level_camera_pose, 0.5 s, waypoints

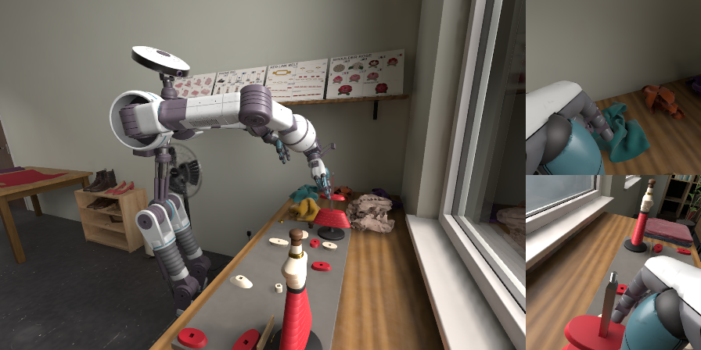R 283 361 1031, 35 92 -15, -39 0 -92, 24, tips 21 26 153, 22 86 154, 9 56 79. L 121 255 1353, 36 92 -14, -37 0 -93, 43, tips 22 -14 153, 22 -101 155, 9 -54 93. Base. Camera 1378, -1 25 97, 100 4 0
R571590508535592485461500408024t500500500i500500500m500500500 L530564588536592486463500407043t500500500i500500500m500500500 B500500500

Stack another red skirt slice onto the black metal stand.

R570605508535592485461500408009t502518497i502483496
